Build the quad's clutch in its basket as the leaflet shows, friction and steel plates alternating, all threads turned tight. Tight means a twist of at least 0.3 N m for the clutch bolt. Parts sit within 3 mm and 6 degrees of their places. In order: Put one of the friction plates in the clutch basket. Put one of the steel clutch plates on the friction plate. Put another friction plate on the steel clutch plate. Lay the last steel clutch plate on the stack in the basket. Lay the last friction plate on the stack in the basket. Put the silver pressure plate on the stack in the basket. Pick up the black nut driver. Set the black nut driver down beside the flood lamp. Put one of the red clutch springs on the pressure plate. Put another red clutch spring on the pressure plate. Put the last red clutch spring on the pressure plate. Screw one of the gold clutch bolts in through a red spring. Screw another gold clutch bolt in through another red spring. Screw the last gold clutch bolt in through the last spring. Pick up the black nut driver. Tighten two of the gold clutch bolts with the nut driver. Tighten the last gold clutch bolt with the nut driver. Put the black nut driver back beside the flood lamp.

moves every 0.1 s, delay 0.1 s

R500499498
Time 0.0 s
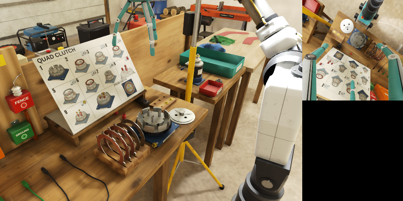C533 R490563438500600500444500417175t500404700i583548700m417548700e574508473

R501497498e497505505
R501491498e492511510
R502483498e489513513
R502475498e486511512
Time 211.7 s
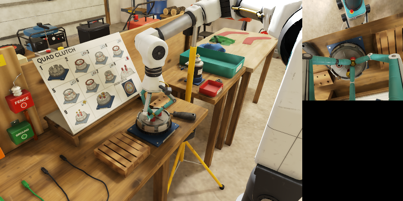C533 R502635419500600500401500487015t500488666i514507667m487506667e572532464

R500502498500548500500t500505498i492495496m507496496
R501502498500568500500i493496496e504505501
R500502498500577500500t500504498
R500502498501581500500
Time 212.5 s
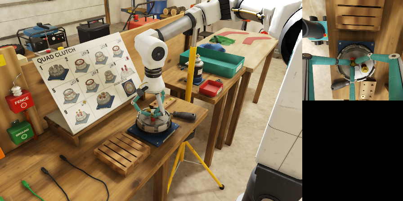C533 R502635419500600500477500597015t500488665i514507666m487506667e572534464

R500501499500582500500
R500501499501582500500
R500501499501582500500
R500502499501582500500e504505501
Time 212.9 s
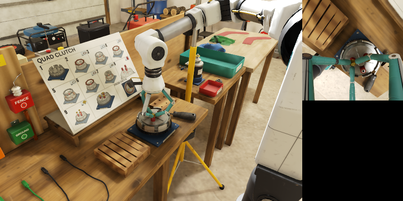C533 R502635419500600500561500579015t500488665i514507667m487506667e573535464

R500502499500582500500
R500502499500582500500
R500502500500582500500
R501502500500582499500e505504501
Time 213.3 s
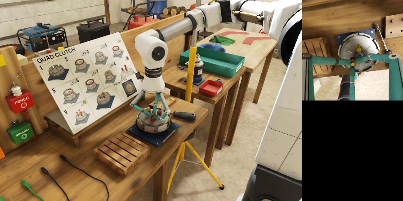C533 R501635419500600499600500504015t500488665i514507667m487506667e573537464

R501502500500582499500t500504499i494496497
R501502500500582499500
R501502500500582500500
R501502499500582500500
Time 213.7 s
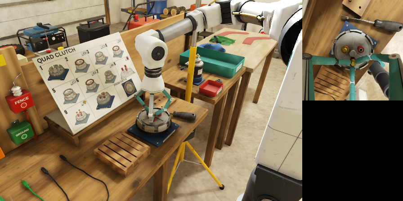C533 R501635419500600499574500433015t500488665i514507667m487506667e574538464

R502502499500582500500e506505501
R502502499500582499500
R502502499500582499500
R502502499500582499500
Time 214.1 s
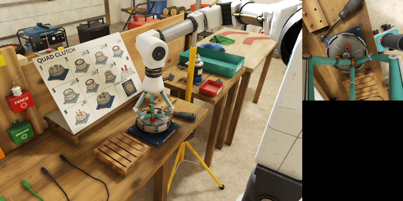C533 R501635419499600500495500400015t500488665i514507667m487506667e575539465

R502502499500578500500e504506500
R502502498500557500500
R501502498500534500500
hold
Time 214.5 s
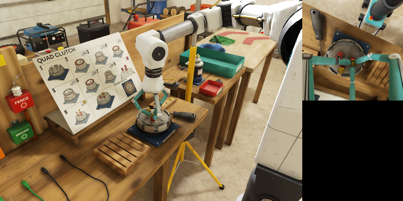C533 R501635419499600500425499434015t500488665i514507667m487506667e575541464

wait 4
R500499499
hold
hold
hold
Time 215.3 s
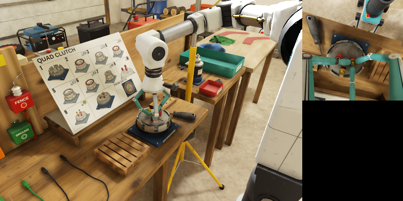C533 R501635419499600500422500437015t500488666i514507667m487506667e575541464

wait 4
R501500498500496500500t500503499i495497498m504497498
R501502498500489500500t500501500i499499500m501499500
R501502498500468500500t500499500i501500500m499500500
R501502498500446500500t500498500i502501500m499501500
R501502498500429500500t500497500i503501500m498502500e502496501
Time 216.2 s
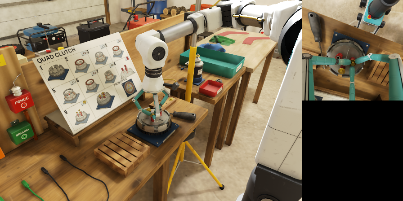C533 R501635419499600500430499429016t500488665i514507667m486506667e575541464

R501501499500421500500i502501500
R500499498500419500500t500498500i500501500
R500499498500419500500
R500499498500418500500e499495500
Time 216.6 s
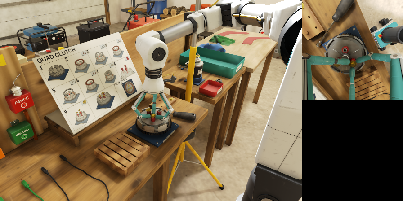C533 R502636419500600499512499401022t500484665i516509667m484508667e574540464

R500499499500418500500i500499500
R500499499500418500500t500501500
R500499499500418500500e499495500
R500499499500418500500
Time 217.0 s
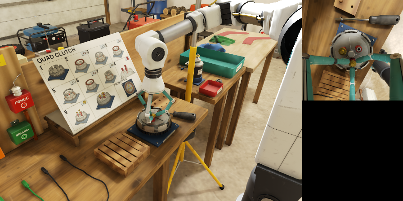C533 R502636419500600499585499447021t500484665i516508667m484508667e573538464

R501499499500418500500
R501499498500418500500e501494501
R501499498500418500500
R500498498500418500500
